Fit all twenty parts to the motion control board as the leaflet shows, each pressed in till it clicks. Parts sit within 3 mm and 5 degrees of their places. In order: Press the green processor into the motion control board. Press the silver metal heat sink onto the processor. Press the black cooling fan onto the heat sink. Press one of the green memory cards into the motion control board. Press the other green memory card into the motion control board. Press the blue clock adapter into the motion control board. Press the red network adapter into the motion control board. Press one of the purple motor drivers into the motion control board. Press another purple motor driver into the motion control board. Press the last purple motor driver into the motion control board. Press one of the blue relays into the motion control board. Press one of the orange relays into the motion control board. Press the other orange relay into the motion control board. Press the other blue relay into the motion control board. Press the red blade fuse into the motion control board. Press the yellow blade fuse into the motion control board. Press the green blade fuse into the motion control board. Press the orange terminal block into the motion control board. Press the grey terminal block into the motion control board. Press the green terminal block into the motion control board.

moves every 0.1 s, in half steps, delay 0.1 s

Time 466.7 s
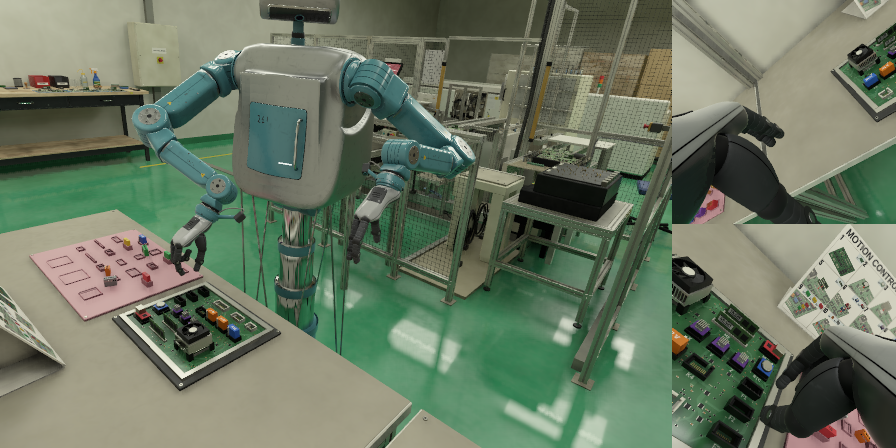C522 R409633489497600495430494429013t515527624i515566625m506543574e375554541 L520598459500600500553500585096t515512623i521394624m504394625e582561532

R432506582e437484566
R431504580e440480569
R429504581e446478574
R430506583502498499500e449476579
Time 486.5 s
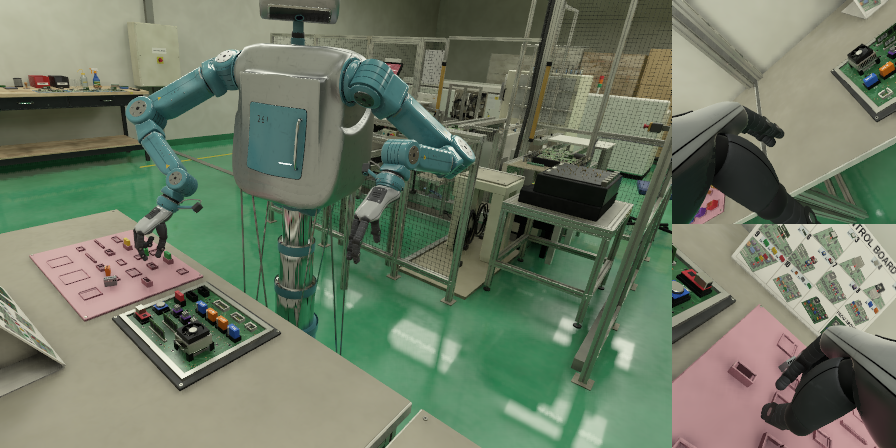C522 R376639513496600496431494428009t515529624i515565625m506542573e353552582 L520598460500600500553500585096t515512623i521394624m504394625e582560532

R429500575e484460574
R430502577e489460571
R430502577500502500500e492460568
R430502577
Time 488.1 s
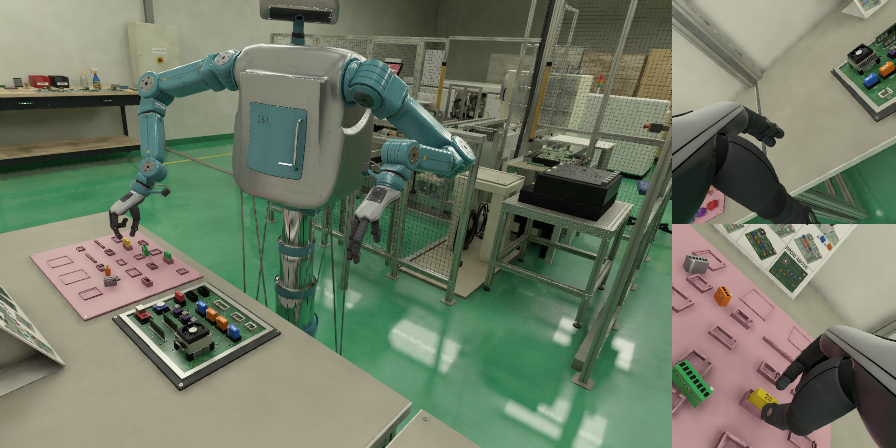C522 R339643553497600496429495430010t515529624i515565625m506543574e350536613 L520598460500600500553500585096t515512623i521394624m504394625e582561532

R499518498
hold
R501502502
hold
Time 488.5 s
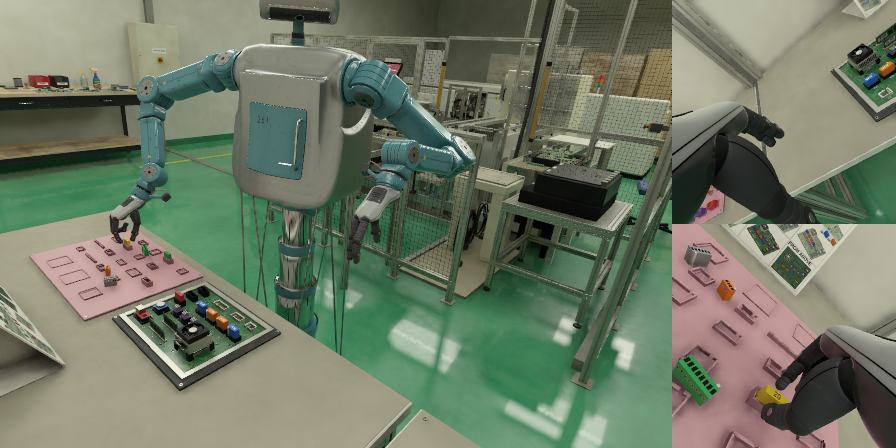C522 R339646553496600497429495430010t515529624i515565625m506543574e350539611 L520598460500600500553500585096t515512623i521394624m504394625e582561532

Rt500505500i500495500
hold
Rt500505500i501495500
Rt500504500i501495500
Rt500504500i501495500
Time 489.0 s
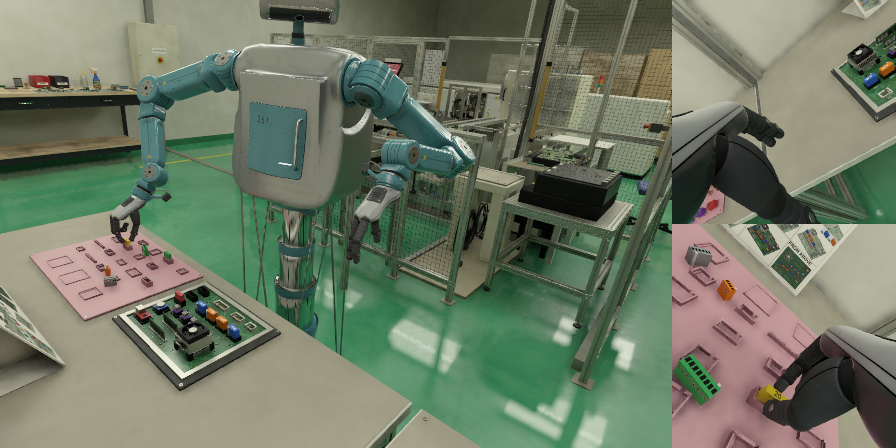C522 R339646553496600497429495430004t515533624i515561625m506543574e350539611 L520598459500600500553500585096t515512623i521394624m504394625e582561532

Rt500504500i500495500
Rt500502499i500498499
Rt501507497i501493497m500500498
Rt501512495i502489495m500500497
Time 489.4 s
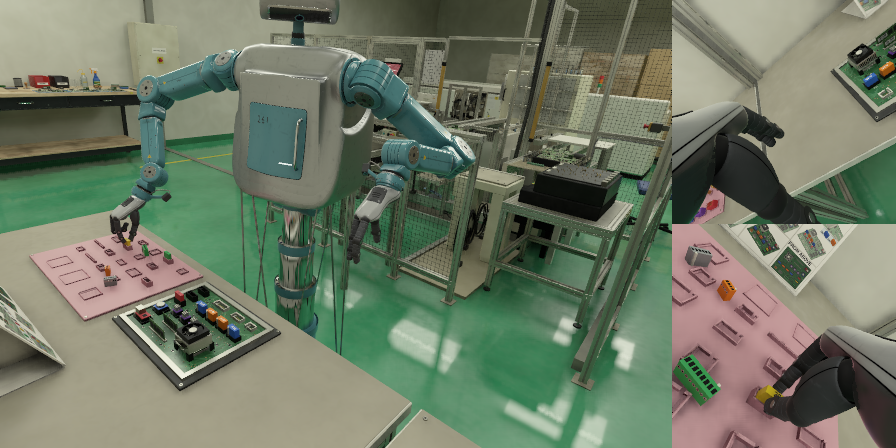C522 R339646553496600497429495430000t515536625i516557626m506543574e350539611 L520598459500600500553500585096t515512623i521394624m504394625e582561532

Rt501513496i502488496m500500497
Rt501512496m500500497
Ri502488496m500500497
Rm500500497
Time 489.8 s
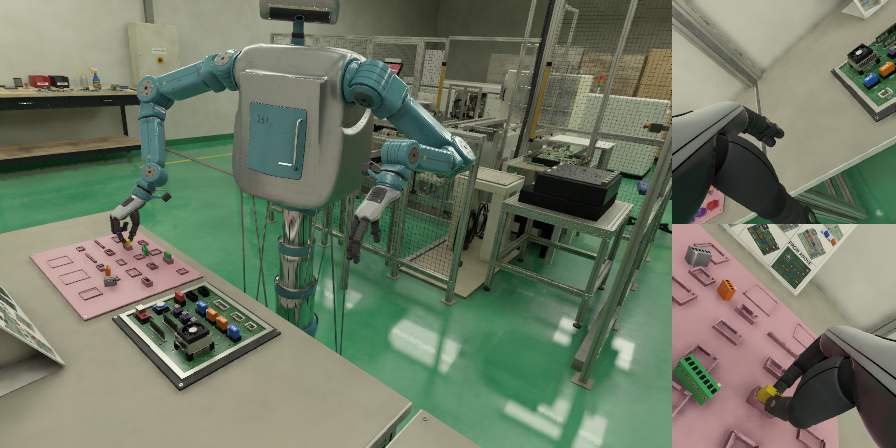C522 R339646553496600497428495430000t515537624i516556625m506544571e350539611 L520598459500600500553500585096t515512623i521394624m504394625e582561532

Rm500500497
hold
R500498500m500500497
R500490500
R500482500m500500497
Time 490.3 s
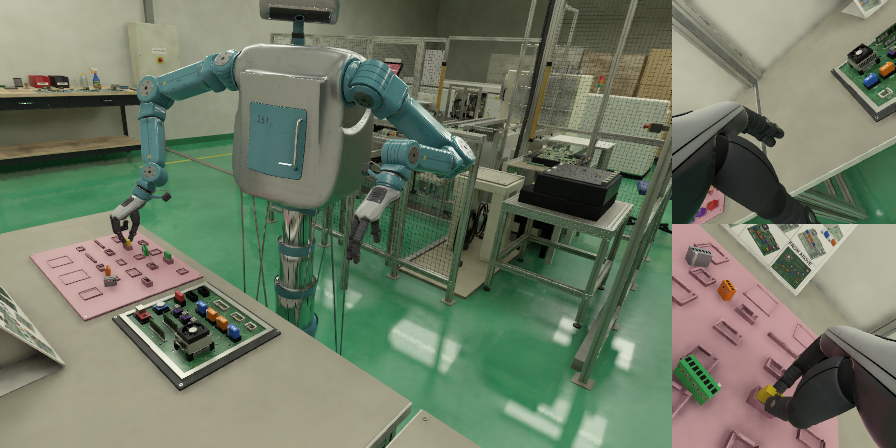C522 R339646553496600497429495430000t515537624i516556625m507544566e350539611 L520598459500600500553500585096t515512623i521394624m504394625e582561532

R500480500
R506478494
R519474481m500501498
R539476463e495498483
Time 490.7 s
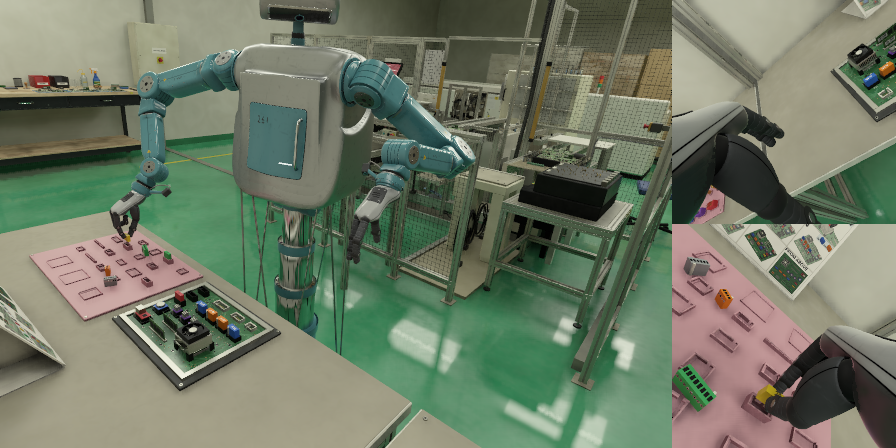C522 R339642553496600497428495430000t515537624i516556625m507544564e350536613 L520598460500600500553500585096t515512623i521394624m504394625e582561532

R562484443e492514463
R574490428
R581496424
R581500424
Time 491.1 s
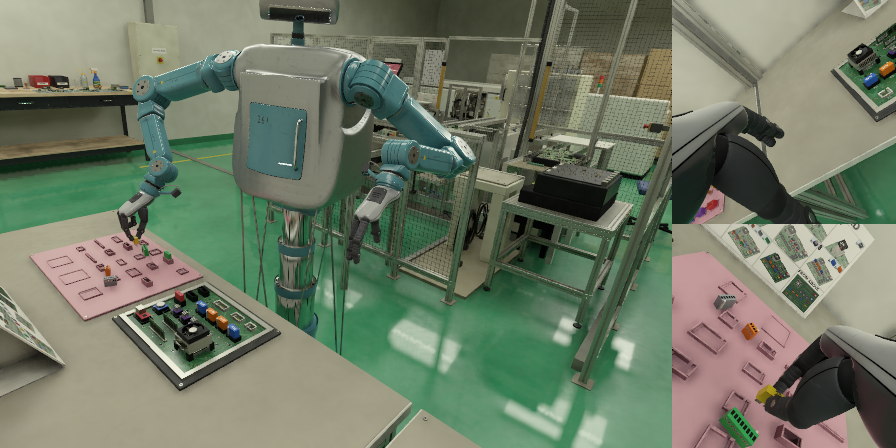C522 R353638539496600497428495430000t515537624i516556625m507545562e349539606 L520598459500600500553500585096t515512623i521394624m504394625e582561532

R583500424e509546424
R583500424e514544418
R583500424e522544418
R581500424e530546417
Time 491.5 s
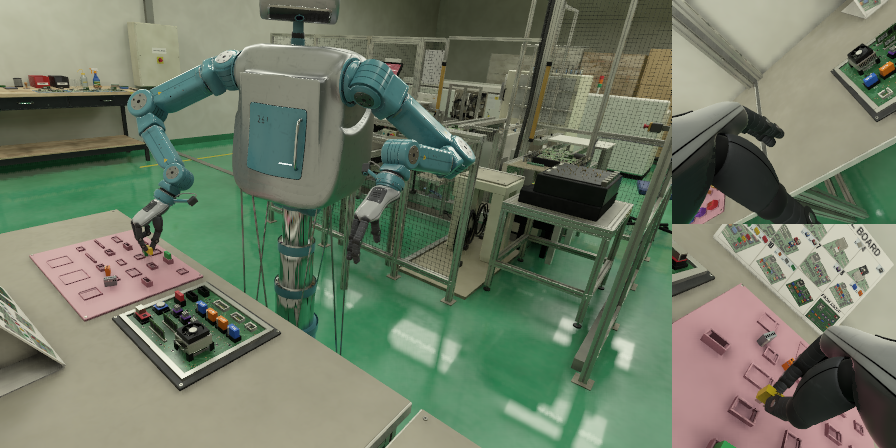C522 R371638523496600497428495430000t515537624i516556625m507545562e351549591 L520598459500600500553500585096t515512623i521394624m504394625e582561532

R581500424e537544417
R583500424e543542417
R583500424e549538417
R581500424e556532419
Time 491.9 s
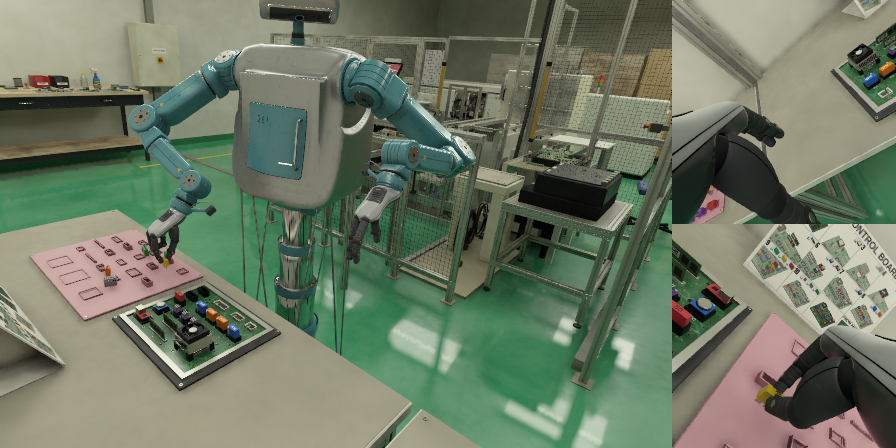C522 R388638507496600497428495430000t515537624i516556625m507545562e358558573 L520598460500600500553500585096t515512623i521394624m504394625e582561532

R581500424e563528421
R578502429e566524429
R570506436e562520438
R553508450498500501500e555516453
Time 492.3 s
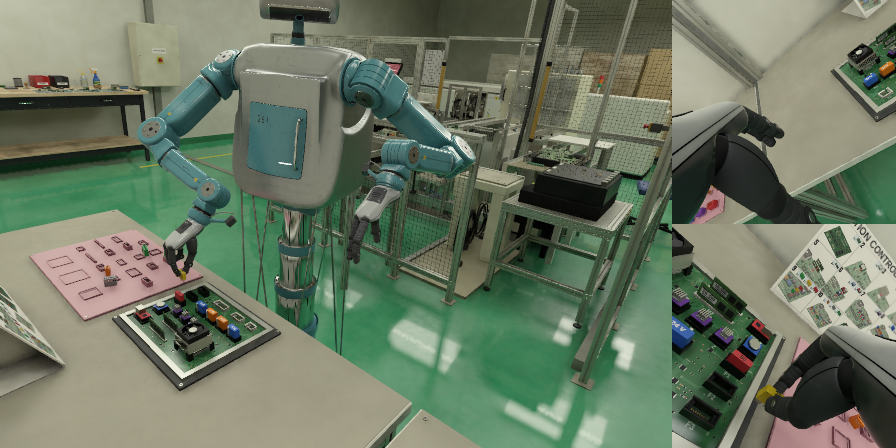C522 R403639493496600497428495430000t515537624i516556625m507545562e371564556 L520598459500600500553500585096t515512623i521394624m504394625e582560532

R537514465
R521514481
hold
hold
